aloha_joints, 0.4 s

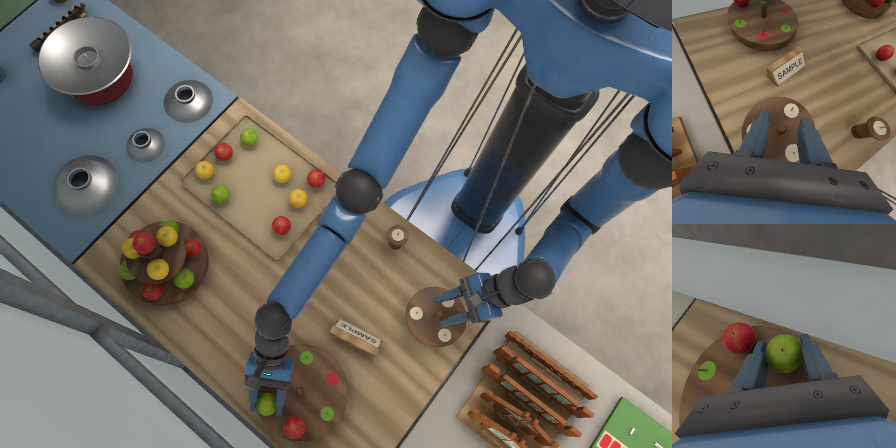R joints -5 47 40 25 -47 145, 823 -83 63, 62 36 -69, 50 -87 0, 47. L joints -5 -12 141 22 -91 154, 429 97 133, 52 -43 -73, -63 -77 0, 40. Torso joints 646. Base. Camera 760 61 1373, -26 -21 -94, -62 78 0
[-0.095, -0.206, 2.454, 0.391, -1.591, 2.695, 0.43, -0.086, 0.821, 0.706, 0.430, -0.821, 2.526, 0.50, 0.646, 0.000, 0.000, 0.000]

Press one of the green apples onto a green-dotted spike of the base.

[-0.093, -0.190, 2.434, 0.393, -1.594, 2.694, 0.43, -0.087, 1.006, 0.223, 0.603, -0.564, 2.303, 0.43, 0.645, 0.000, 0.000, -0.001]
